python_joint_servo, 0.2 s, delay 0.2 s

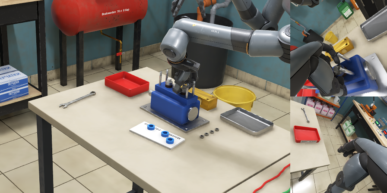R joints 9 10 -18 135 -2 -106 22, 480 -174 263, 0 0 -100, 100 0 0, 96, tips 17 -13 122, 29 106 123, 6 107 125, -18 107 121. L joints 33 58 -38 93 103 -83 -96, 511 243 110, 11 -7 -99, 53 85 0, 19, tips 17 -22 107, 26 -71 109, 6 -44 75, -13 -40 67. Torso joints 739. Base. Camera 634 1745 787, 0 -90 -43, -100 -3 5
right.servo_j([0.164, 0.168, -0.306, 2.357, -0.026, -1.851, 0.382])
right.gripper.move(0.096)
right.move_thumb(0.017, -0.013, 0.122)
right.move_index(0.029, 0.106, 0.123)
right.move_middle(0.006, 0.107, 0.125)
right.move_ring(-0.018, 0.107, 0.121)
left.servo_j([0.581, 1.016, -0.666, 1.617, 1.799, -1.452, -1.684])
left.gripper.move(0.019)
left.move_thumb(0.017, -0.022, 0.107)
left.move_index(0.026, -0.071, 0.109)
left.move_middle(0.006, -0.044, 0.075)
left.move_ring(-0.013, -0.040, 0.067)
torso.move(0.739)
base.move(0.000, 0.000, 0.000)

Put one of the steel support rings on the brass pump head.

left.servo_j([0.580, 1.016, -0.666, 1.617, 1.798, -1.451, -1.685])
left.gripper.move(0.012)
left.move_thumb(0.017, -0.027, 0.107)
left.move_index(0.026, -0.066, 0.109)
left.move_ring(-0.013, -0.040, 0.068)
